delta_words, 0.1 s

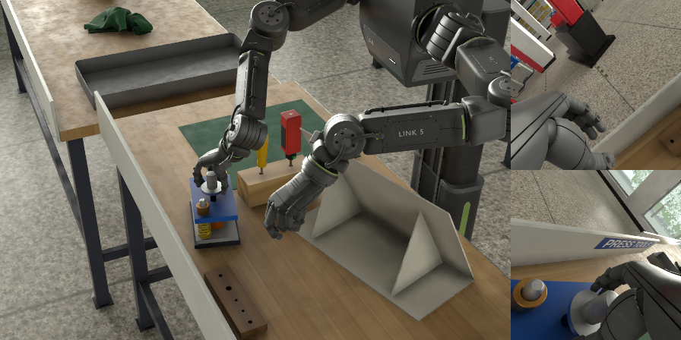R -110 981 1375, 0 100 0, -83 0 56, 55, tips 12 7 105, 21 74 105, 5 74 105, -8 34 53, -18 33 48. L 50 796 985, 0 100 0, 92 0 40, 24, tips 13 -21 105, 20 -58 106, 5 -58 105, -9 -34 55, -19 -34 49. Base. Camera 1093, 0 56 83, 100 1 0

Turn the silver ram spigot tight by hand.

R right 0 ccw 17 open 1t500498500i499500500m500499500r500500502l500500500 L down 1 near 1 tipaway 0 open 1t499500500i500500500r500500500l500500500 B500500500
